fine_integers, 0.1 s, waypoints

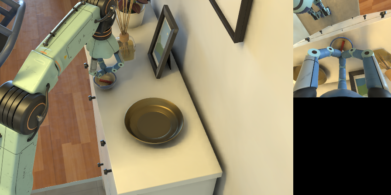R 311 313 55, 0 0 -100, 73 68 0, 3, tips 0 -12 132, 5 4 132, -8 5 131. Camera 204 -622 964, 17 65 -74, 97 -24 1
31051,31291,5464,12588,28775,33,296,0,-1200,13237,543,446,13185,-777,533,13117

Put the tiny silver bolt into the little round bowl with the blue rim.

31039,31279,4851,12589,28779,30,0,0,-875,13055,368,210,13009,-594,302,12976
